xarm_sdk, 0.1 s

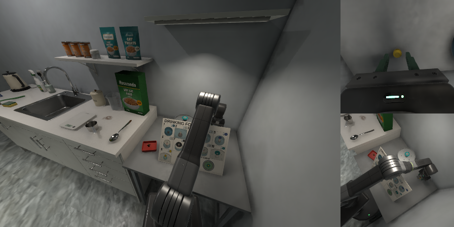R 666 -342 45, 0 0 -100, 27 96 0, 46. Base. Camera -79 3 720, 82 4 -57, 5 -100 0
arm.set_servo_cartesian([665.7, -342.0, 44.8, 179.8, 0.1, 164.1])
arm.set_gripper_position(355)
base.move(0.0, 0.0, 0.0)

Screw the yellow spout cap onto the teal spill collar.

arm.set_servo_cartesian([665.6, -342.0, 30.7, 179.8, 0.2, 164.1])
base.move(0.2, -0.1, 0.0)
